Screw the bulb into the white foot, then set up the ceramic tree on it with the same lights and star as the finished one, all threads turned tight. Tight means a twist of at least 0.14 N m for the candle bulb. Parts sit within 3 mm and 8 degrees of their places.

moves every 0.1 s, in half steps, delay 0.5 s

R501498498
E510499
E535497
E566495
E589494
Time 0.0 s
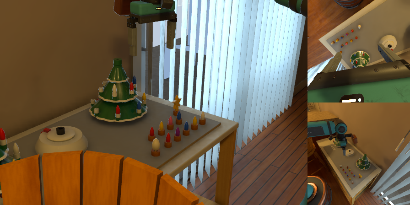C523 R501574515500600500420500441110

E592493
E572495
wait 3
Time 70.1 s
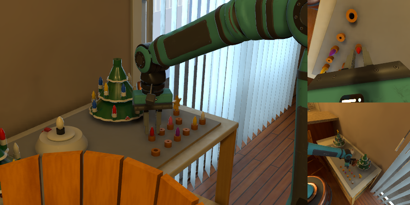C523 R502640526500600500401500483022

R500484498
R500466502500504500500
R494444523500526500500
R486428550500552500500
R477426580500580500500
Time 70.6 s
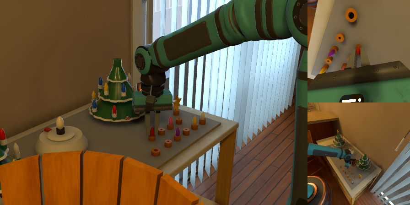C523 R502641526500600500401500483012

R471430597500596500500
R469438604500606500500
R469442607500608500500
R467444608500610500500
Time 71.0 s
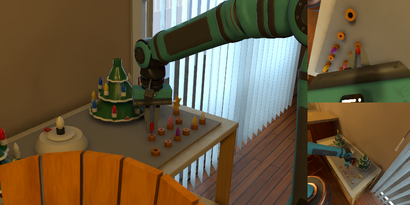C523 R501635528500600501400500490012

R468446607500610500500
R469452604500606500500
R470462596500598500500
R478480573502574501500
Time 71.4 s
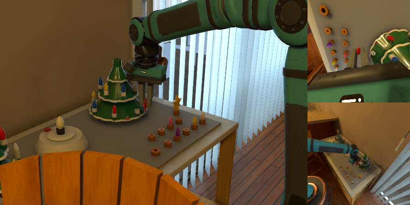C523 R497625541500600500407500537012

R486498546502548501500
R496506520502522501500
hold
R500500500500502500500
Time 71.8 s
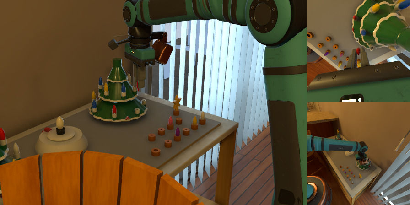C523 R492616560500600500447500585012

hold
hold
hold
hold
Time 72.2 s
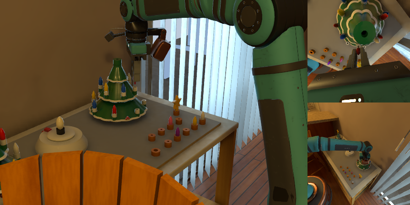C523 R489615570500600500480500598012

R501498496
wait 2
R499500496
R499504496
R499510496
R500516498
R500518498
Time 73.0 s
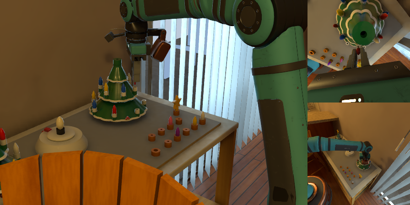C523 R489615570500600500481500598012

R500516498
R500514498
R500512498500500500510
hold
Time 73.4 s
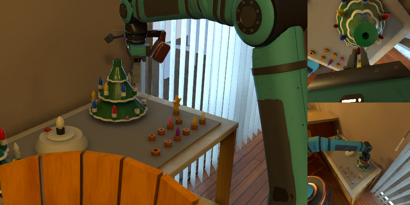C523 R488616570500600500481500598012

R500502498
hold
R500496498
R502486498
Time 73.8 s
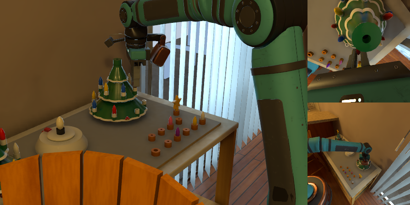C523 R488619570500600500481500598013

R507472497
R527462497500506500500
R552464494500512500500
R585482492500520500500
R608506488500524500500
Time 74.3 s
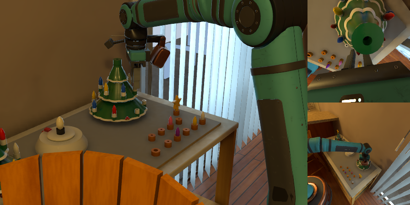C523 R488620570500600500481500598022

R619526484500528500500
R623534478500528500500
R620538471500530500500
R621538462500530498500
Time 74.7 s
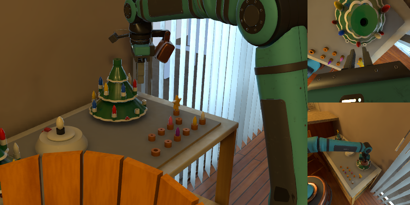C523 R492616569500600500483500599022

R617538455500530498500
R613538448500528498500
R605538448500526500500
R593540449500524498500
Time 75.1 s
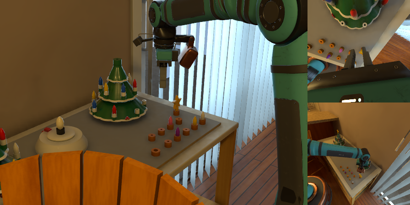C523 R513619567499600500500500600022

R568538462500518498500
R539534474
R517522487
hold
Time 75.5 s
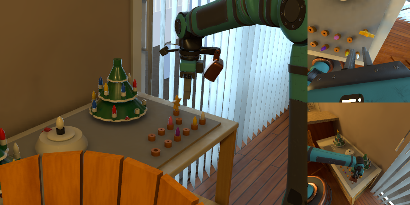C523 R533626560499600500517500598022

R501500498
hold
hold
hold
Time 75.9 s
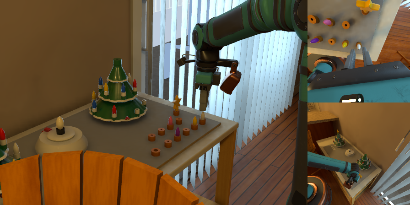C523 R544633554500600500527500596022

R499506498
R500514500
R500526500
R500530500
R501530498
R501524498
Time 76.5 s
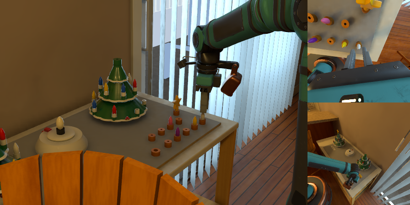C523 R544634554500600500527500596022

hold
hold
hold
R499498498502500499487
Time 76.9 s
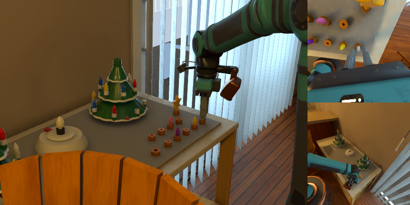C523 R544638554500600499527501596022

hold
hold
hold
R499496498
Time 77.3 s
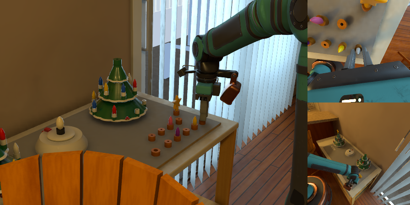C523 R544641554500600500527500596022

R499482498
R496466499
R483440507
R461422517
R428426533
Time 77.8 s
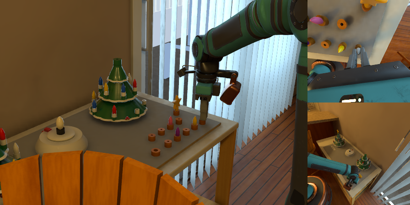C523 R544641554500600500527500596012

R400444543
R382468552
R374484556
R373492558
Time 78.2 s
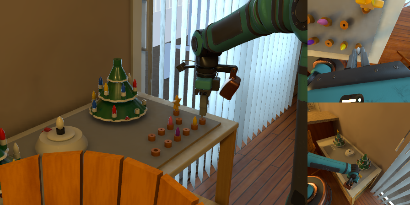C523 R543635554500600500527500596012

R373498556
R376504555
R385510551
R415518538
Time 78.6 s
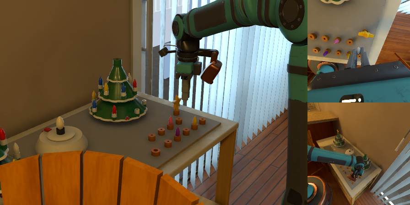C523 R527626562501600500527500596012

R448520523
R477516508
hold
R498500499501500502500
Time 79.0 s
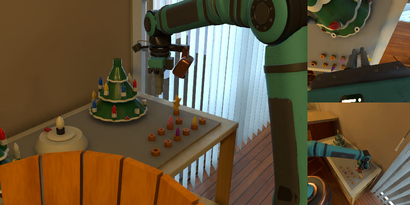C523 R508626571501600500527500596012

hold
hold
R501500498
R501504498
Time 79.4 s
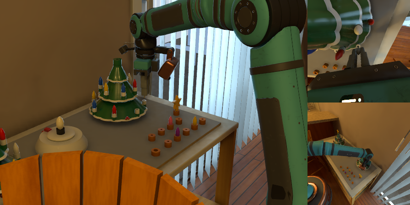C523 R496629576501600500527500596012

R501510498
R501516498
R501516498
R501516498
R501512498
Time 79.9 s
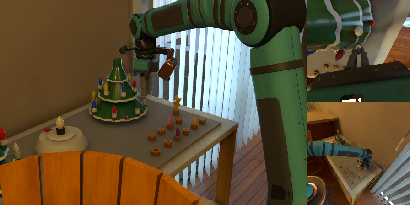C523 R496630576500600500527500596012

R499512498500500500510
hold
hold
hold
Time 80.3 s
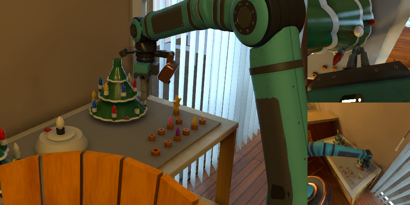C523 R496633576500600500527500596012

R501496498
R501484498
R505470495500502500500
R522450481501506504500
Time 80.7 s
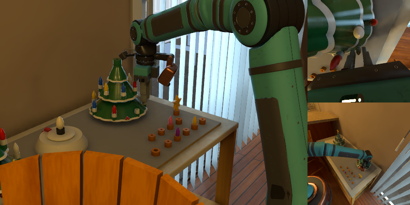C523 R496635576500600500527500596022

R542440465502510508500
R571448442504516513500
R589468429507520515500
R597494419508522516500
R602508418508522516500
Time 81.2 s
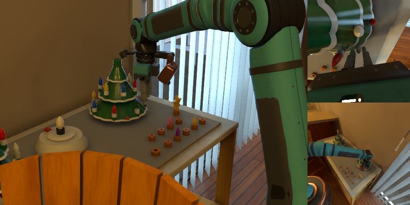C523 R496632576500600500527500596022

R601516418507522517500
R602518420507522516500
R599522423508522516500
R589526428507520514500
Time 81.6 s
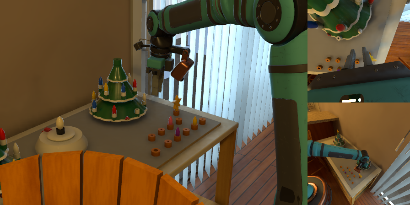C523 R508625567493600503536500593022

R566528446506516510500
R542526465
R521518484503504501500
hold
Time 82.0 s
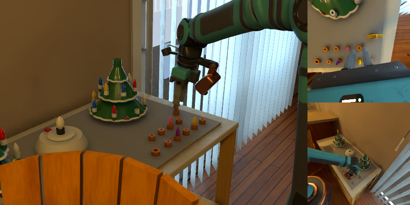C523 R525628553483598509548500588022

hold
R501496497
hold
R501498497
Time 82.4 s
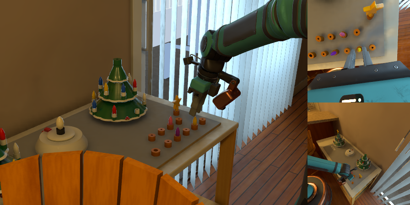C523 R536633545478597514555500583022

R501506497
R501514497
R501524497
R501530497
R501530497
R499524498
